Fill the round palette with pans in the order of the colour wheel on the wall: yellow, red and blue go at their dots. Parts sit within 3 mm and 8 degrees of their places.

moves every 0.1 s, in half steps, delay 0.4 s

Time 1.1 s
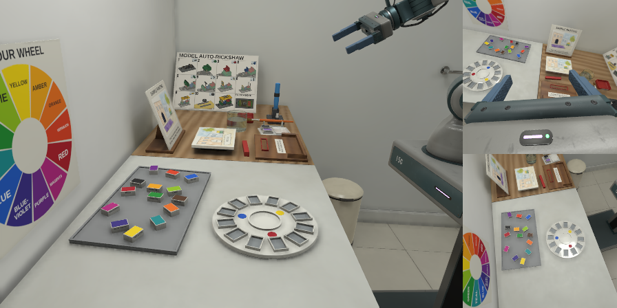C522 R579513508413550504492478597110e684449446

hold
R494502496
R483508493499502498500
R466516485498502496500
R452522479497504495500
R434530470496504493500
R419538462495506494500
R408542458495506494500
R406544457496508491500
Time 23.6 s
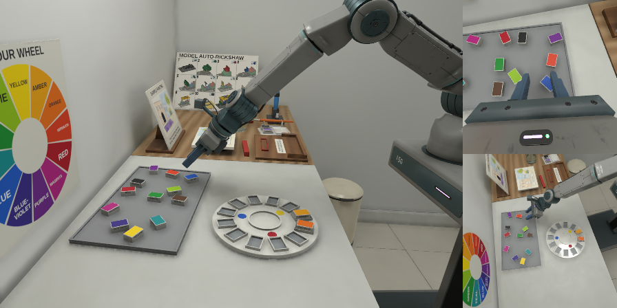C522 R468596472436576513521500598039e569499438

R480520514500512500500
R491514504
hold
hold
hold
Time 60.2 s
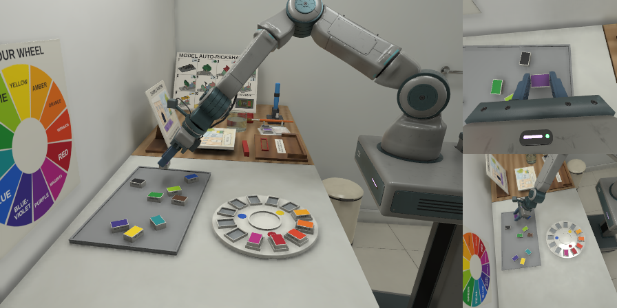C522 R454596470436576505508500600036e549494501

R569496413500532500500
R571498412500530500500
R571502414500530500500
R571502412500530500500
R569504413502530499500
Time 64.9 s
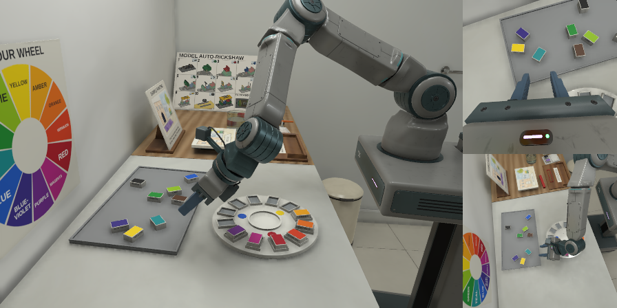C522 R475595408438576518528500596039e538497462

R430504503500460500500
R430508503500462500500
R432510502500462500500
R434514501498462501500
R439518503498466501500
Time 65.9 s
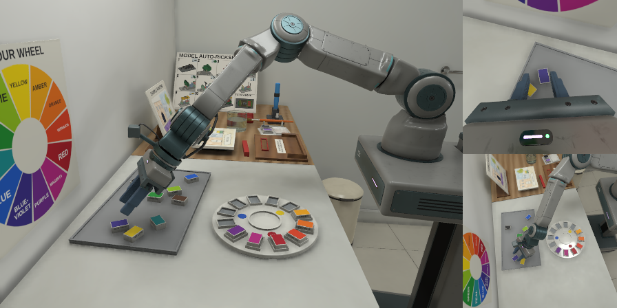C522 R440599409440576476464500593039e533511474

hold
hold
hold
hold
R502510499500498500500
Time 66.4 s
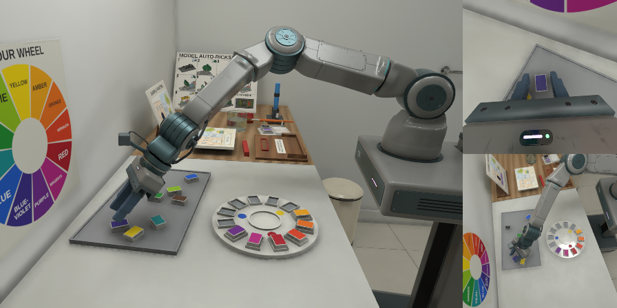C522 R438602409441576473459500591039e532516475

R502520499
R500528500
R500526500
R500520500
R500512500
R500506500
hold
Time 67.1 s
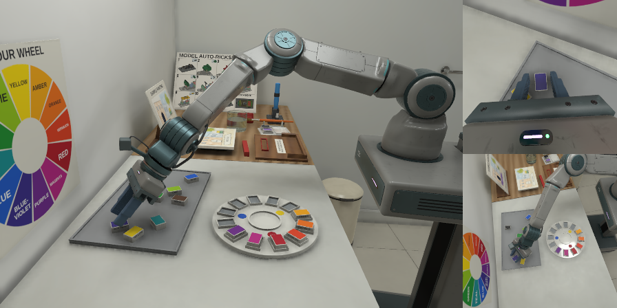C522 R438606409441576473458500591039e531519474

hold
R501500502500500500482
hold
hold
hold
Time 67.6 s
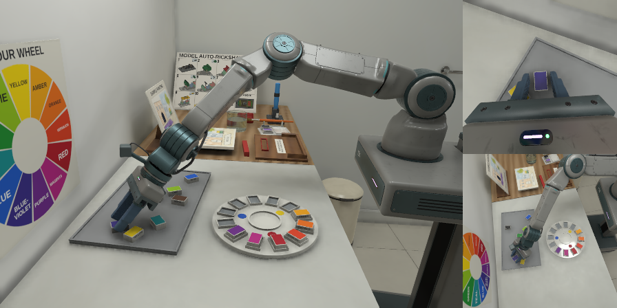C522 R438609409441576473458500591039e531520474

R500498500500500500495
R500488500
R503474501
R517458503500502500500
R536448505500504500500
R564448509500506500500e526426525
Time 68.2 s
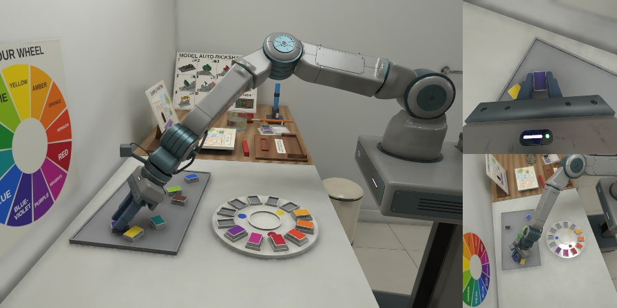C522 R438608409441576473458500591024e531520474

R588458512500508500500e530428534
R605468513500510500500e533434540
R608476512500512500500e533446540
R611484513500512500500e529458537
R612490514500512500500e526466534
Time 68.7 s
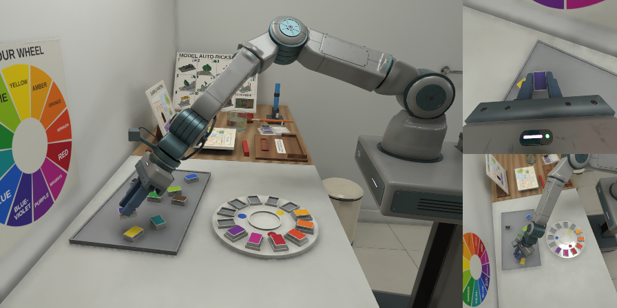C522 R447598411440576475461500592024e536505479

R612494514499512498500e522472532
R611500513499510498500e519482524
R610508511500510500500e513490518
R605514511500510500500e505498511
R588522511500510500500e496510506
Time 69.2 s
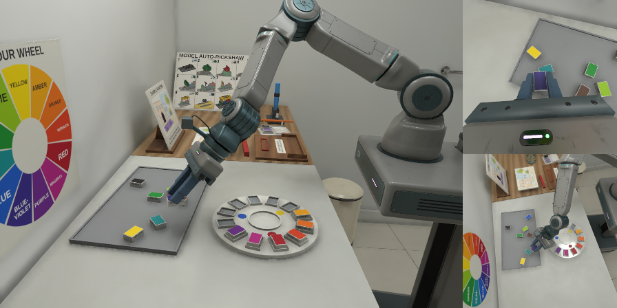C522 R475592414437575481470500595024e543494489

R564528509e490518503
R538528504501504497500e488522499
R519522502e489518496
hold
R503504501
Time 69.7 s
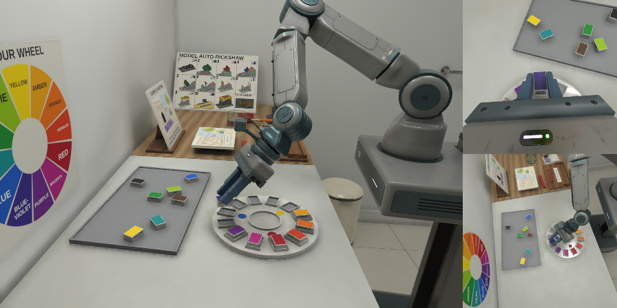C522 R500596417436575486478500598024e544495492

hold
R500500500
R496502500
R480510496
R465518493
R470522493
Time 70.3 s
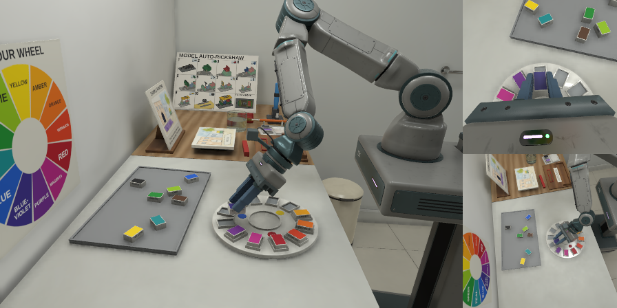C522 R504599418436576487479500598024e543497492

R485520496
R496518500
R498518501
R500516500
R500514500
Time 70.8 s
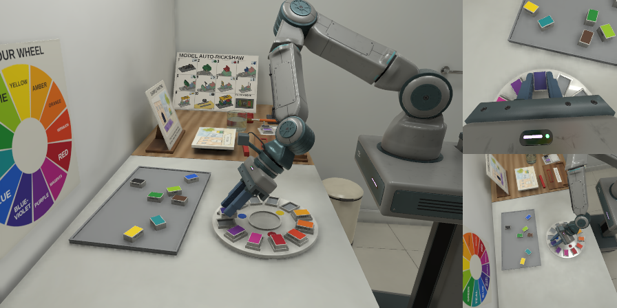C522 R499603416437576487479500598024e541501490

R500510500
R500508500
hold
hold
R502502499500500500510
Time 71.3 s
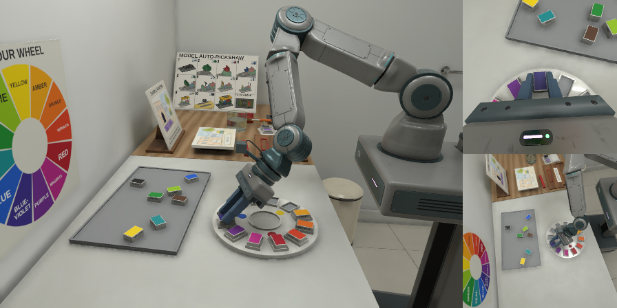C522 R498607416436576487480500598024e539504490

hold
hold
hold
R500496500
R498488501
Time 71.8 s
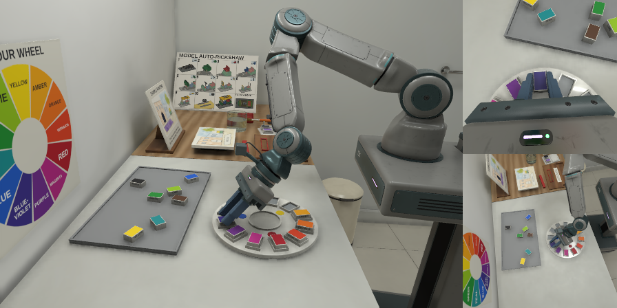C522 R498608416436576487480500598034e539505490

R497476504
R493462517500496500500
R485454534500494500505
R474456560500490500500
R463464578501486497500
R457474590501482497500
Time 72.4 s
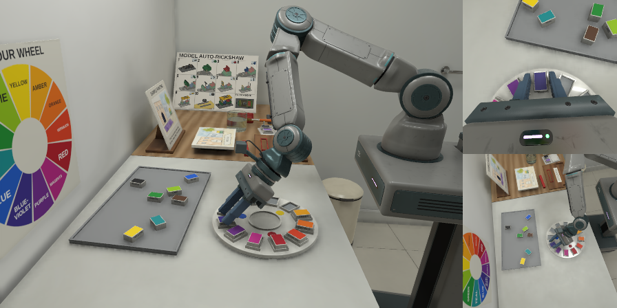C522 R498605417436576486479500598034e541501491

R456480593499482498500
R457488594499482498500
R455492595502482499500
R457498594502482499500
R456504593501482497500
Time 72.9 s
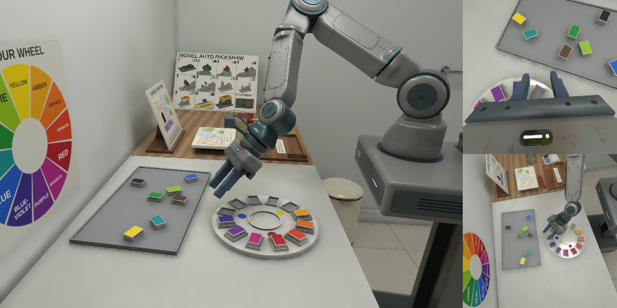C522 R491596432439577481470500595039e551490502

R457512590499484498500
R459518585499484498500
R468524571501486497500
R475526554502490499500
R486526531
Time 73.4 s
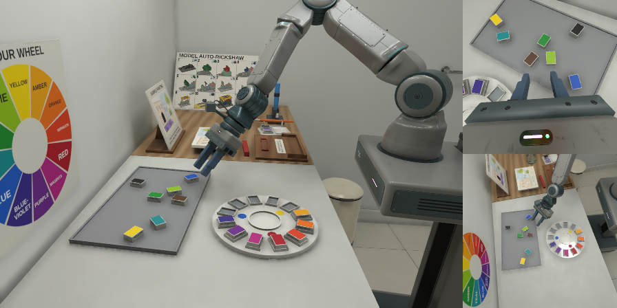C522 R478595458444578471453500588039e560485511

R494524516500498500500
hold
R500504500
hold
hold
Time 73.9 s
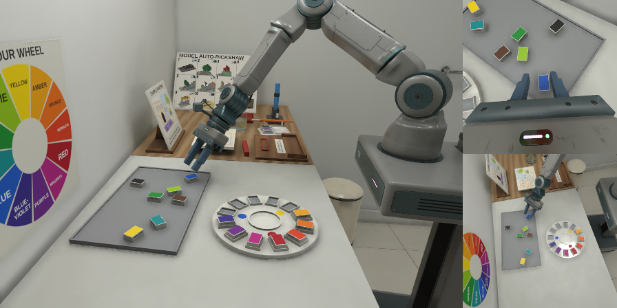C522 R472601472448578466446500584039e558490513

R498512501
R499522503
R499530503
R499528503
R498520501
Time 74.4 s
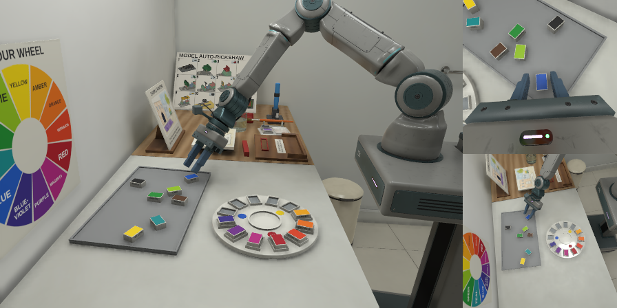C522 R472603473448578466445500584039e558492513

R500512500
hold
hold
hold
R500500500500500500482
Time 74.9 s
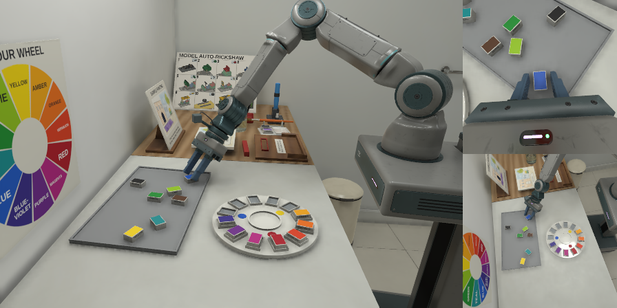C522 R471609473448578466445500584039e556497516

hold
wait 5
R500500500500500500495
R500492500
R500480500
R505466491500504500500
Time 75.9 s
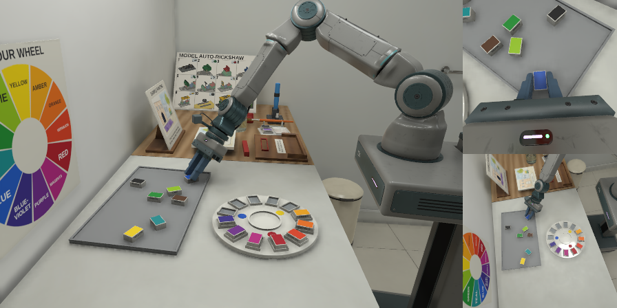C522 R471609473448578466445500584024e556497516

R514454478500512500500
R529450459500522500500
R542456444500532500500
R549466432500538500500
R552476428500542500500
R553482427500542500500e485490469
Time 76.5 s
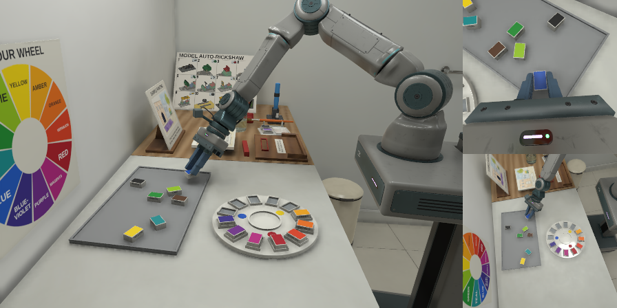C522 R473601470446578469450500587024e559489514

R552488428500540500500e473494453
R549492427503540501500e463500442
R552498428502542499500e455508435
R552502428500542500500
R551506431500540500500
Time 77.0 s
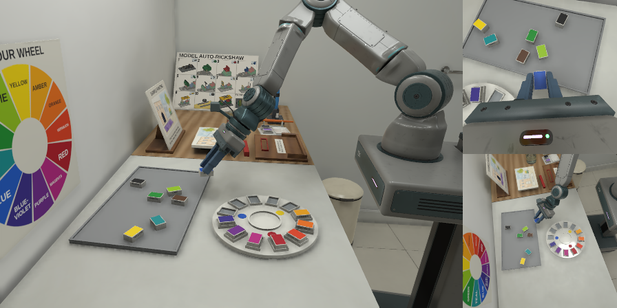C522 R486594453439578489482500598024e558486508

R547514437500536500500
R539520448502530499500
R527522464503522501500
R516524479500512500500
R507518492
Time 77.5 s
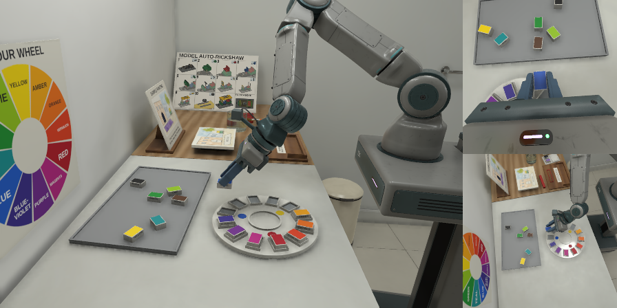C522 R499594435439578511518500598024e547490490

hold
R500500500500500500500
hold
hold
R480508505
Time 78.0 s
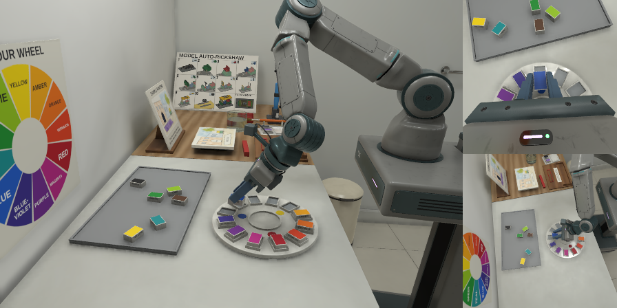C522 R505600428441579519531500595024e541495482

R465518510
R468524511
R485522505
R497518499
R499518498
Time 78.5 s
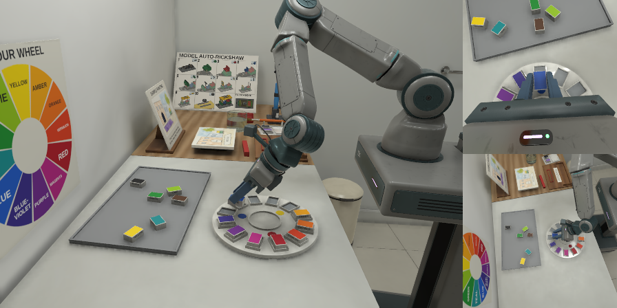C522 R502600429441578520531500595024e541496483

R500516500
R501514502
R501510502
R500512500
hold
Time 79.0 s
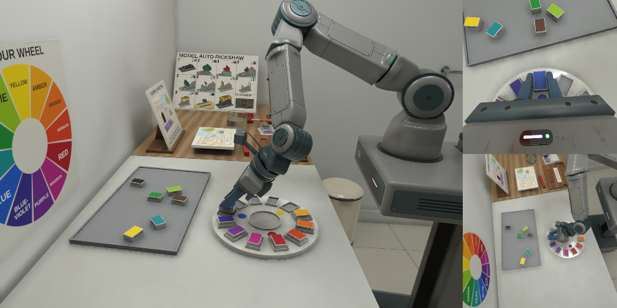C522 R499606429441579519531500595024e539500482

hold
R500500500
R501494502
R498496501
R500504500
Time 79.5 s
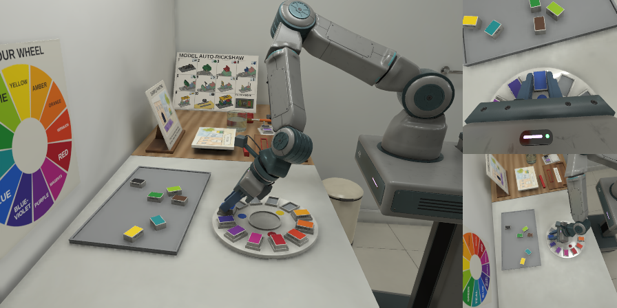C522 R499607430440578519531500595024e538501482

R500512500
R499510503e495514504
R499510503
hold
hold
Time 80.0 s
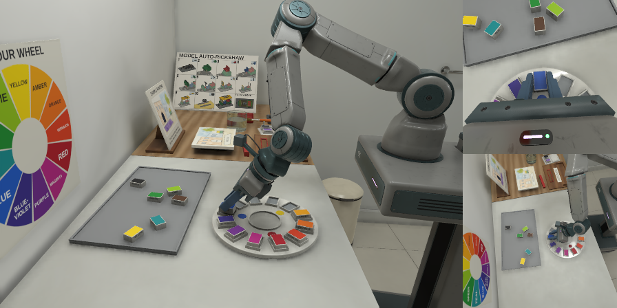C522 R499607430441578520531500595024e539500482

R500500500
hold
hold
hold
hold
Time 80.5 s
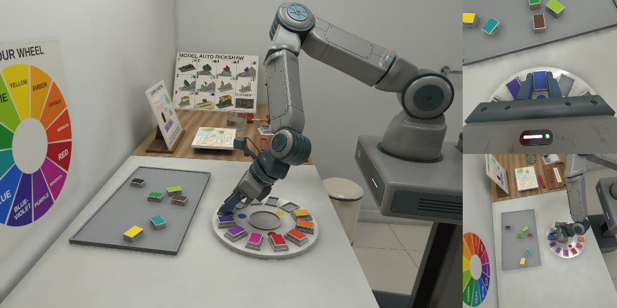C522 R499608430441579519531500595024e538502483

hold
R500502500500500500510
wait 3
R500492500
R500480500
R492470497500494500500
R476464492500484500500
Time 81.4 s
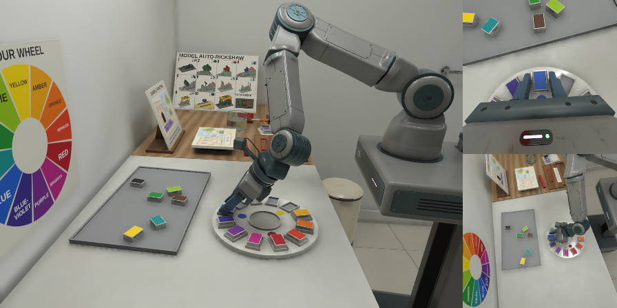C522 R499608430441579519531500595034e538502483

R457466485500474500517
R445472478500466500500
R439480476498462501500
R439484474498460501500
R438488477500460500500
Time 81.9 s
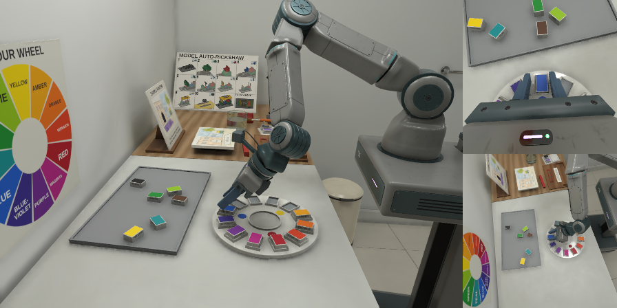C522 R496602429440579515524500597040e541496485

R437492475501460502500
R439496474499460503500
R440500474498458501500
R439502476500460500500e492514497
R441506475500460500500
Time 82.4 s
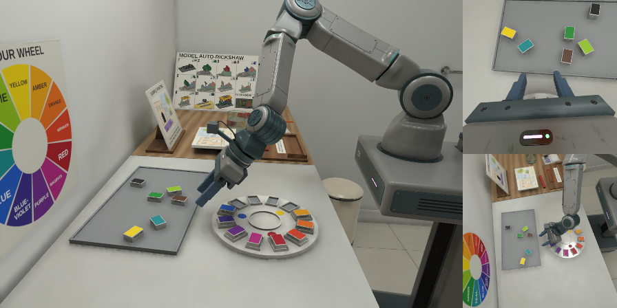C522 R480598422438578495491500600051e543495488

R447512479500464500500
R455514482500470500500
R469516486498478501500
R480516492498486501500
R490514498500494500500
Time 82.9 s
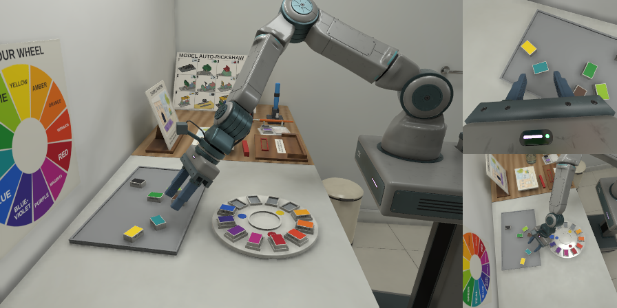C522 R465598416444578473457500590051e540498485

hold
hold
hold
R501512502
R501522502500498500500
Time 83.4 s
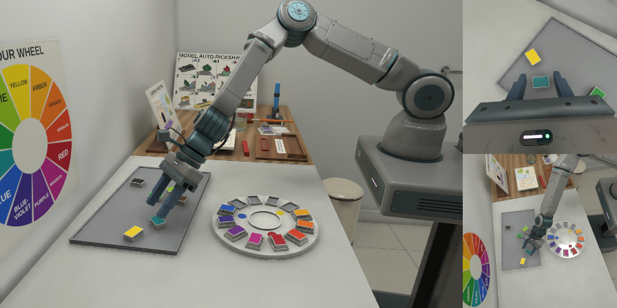C522 R459602414448578465444500583051e539500481

R501530502
R499526503
R500520500
R500510500
R502504499
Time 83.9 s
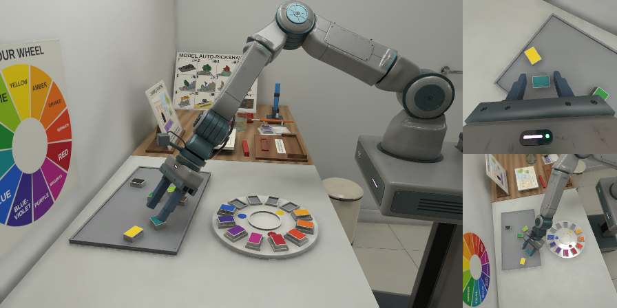C522 R459605414448578465444500583051e537503482

R502502499
hold
R500500500500500500482
hold
hold
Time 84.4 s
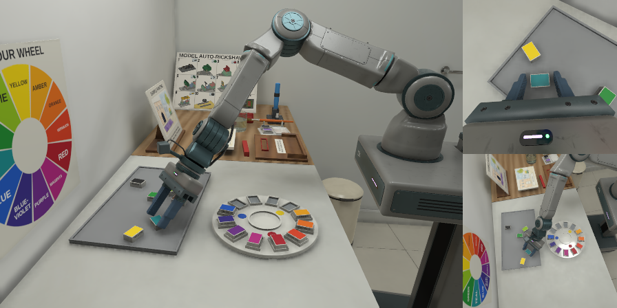C522 R459609414448578465444500583051e536506483

R500500500500500500495
R500498500
R500488500
R503474501
R514460506
R530452516500498500500
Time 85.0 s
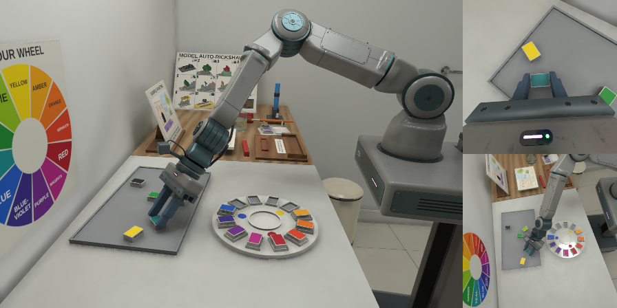C522 R459609414448578465444500583036e536506483

R557456530500496500500
R578462542500494500500
R593474548499492498500
R595482549499492498500
R597492548500492500500
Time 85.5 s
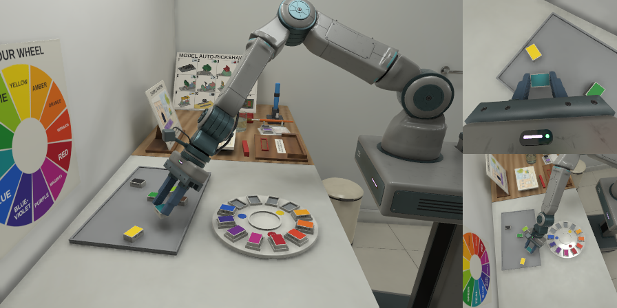C522 R465599417448578464443500582036e541497486

R595496549500492500500
R594504547499492498500
R590510543499492498500
R576520536500492500500
R556524528
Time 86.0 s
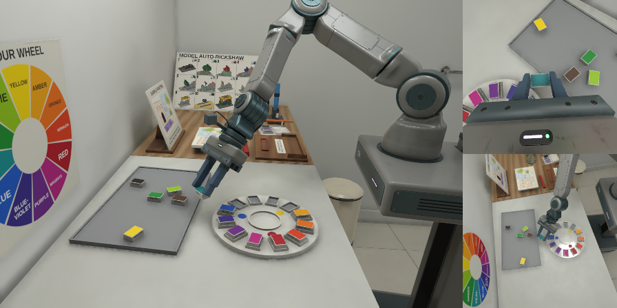C522 R489595429451578461437499578036e554492508

R532526515e510538539
R517522507499498498500
hold
hold
hold
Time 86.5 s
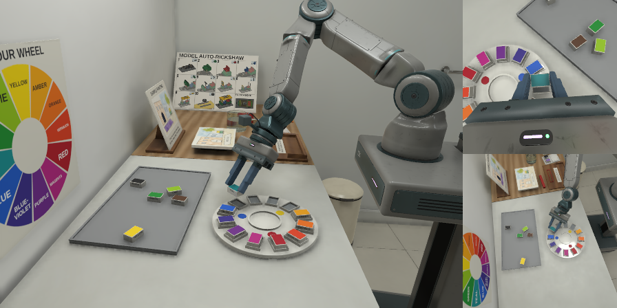C522 R506599438452578459434500575036e562498524

R499512503
R498522505
R499524503
R498520501
R500516500
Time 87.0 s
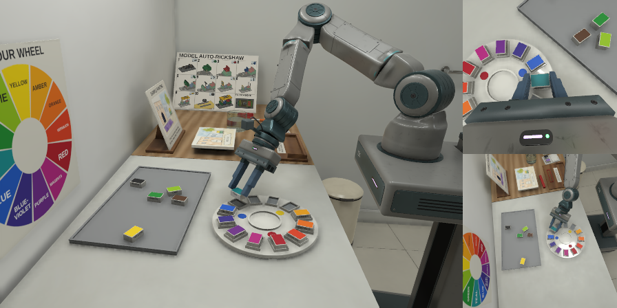C522 R506602438453578458433500574036e562500525

R500514500
R501510502
R500508500
hold
hold
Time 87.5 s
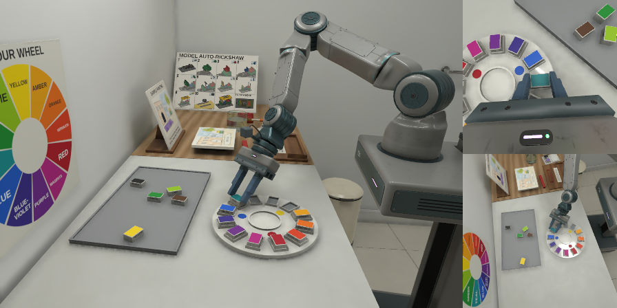C522 R506607439453578458433500574036e560506527

R500500500500500500510
hold
hold
hold
R500498500
